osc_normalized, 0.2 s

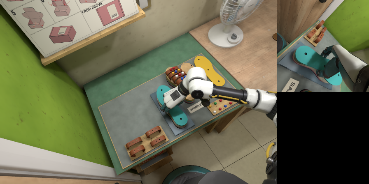R 386 -318 87, 12 -5 -99, 46 89 1, 54, tips 15 11 124, 24 79 125, 7 81 125, -10 43 56, -22 42 51. Base. Camera 214 -26 896, 40 -29 -87, -80 -58 -17

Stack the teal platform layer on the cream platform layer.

[0.004, -0.004, -0.008, 0.000, 0.000, 0.000, 0.19, 0.000, 0.000, 0.000, 0.000, 0.000, 0.000, 0.000, 0.000, 0.000, 0.000, 0.000, 0.000, 0.000, 0.000, 0.000, 0.000, 0.000, 0.000]
